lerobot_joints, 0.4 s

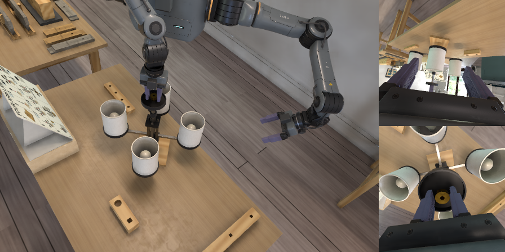R joints 140 -9 -131 119 -26 25 -150, 338 30 390, 0 0 -100, -6 100 0, 34. L joints 106 93 -129 83 -72 53 -6, 312 499 310, 7 -78 -62, 100 9 0, 94. Torso joints 522. Base. Camera 1064 212 1145, -63 -2 -77, -18 98 12
{"right_j1.pos": 140.3, "right_j2.pos": -9.1, "right_j3.pos": -130.7, "right_j4.pos": 118.7, "right_j5.pos": -26.4, "right_j6.pos": 24.7, "right_j7.pos": -150.0, "right_grip.pos": 36, "left_j1.pos": 106.0, "left_j2.pos": 92.8, "left_j3.pos": -129.2, "left_j4.pos": 83.4, "left_j5.pos": -71.7, "left_j6.pos": 53.3, "left_j7.pos": -6.2, "left_grip.pos": 100, "t1.pos": 521.7, "forward.pos": 0.0, "left.pos": 0.0, "turn_left.pos": 0.0}

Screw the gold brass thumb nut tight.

{"right_j1.pos": 140.3, "right_j2.pos": -9.1, "right_j3.pos": -130.8, "right_j4.pos": 118.7, "right_j5.pos": -26.3, "right_j6.pos": 24.8, "right_j7.pos": -150.9, "right_grip.pos": 0, "left_j1.pos": 106.0, "left_j2.pos": 92.8, "left_j3.pos": -129.2, "left_j4.pos": 83.4, "left_j5.pos": -71.6, "left_j6.pos": 53.3, "left_j7.pos": -6.1, "left_grip.pos": 100, "t1.pos": 521.7, "forward.pos": 0.0, "left.pos": 0.0, "turn_left.pos": 0.0}
